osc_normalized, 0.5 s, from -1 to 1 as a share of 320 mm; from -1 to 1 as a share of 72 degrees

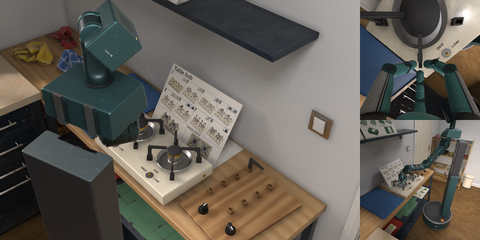R 521 372 147, 2 -9 -100, -100 9 -3, 18, tips 0 -17 152, 16 9 152, -14 8 151. Base. Camera -655 -604 1343, 68 38 -63, 49 -87 0

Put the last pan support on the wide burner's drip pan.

[0.042, -0.267, 0.086, 0.008, 0.000, -0.098, 0.49, 0.000, -0.009, 0.001, 0.005, 0.001, 0.000, -0.007, 0.005, 0.001, 0.000, 0.000, 0.000]
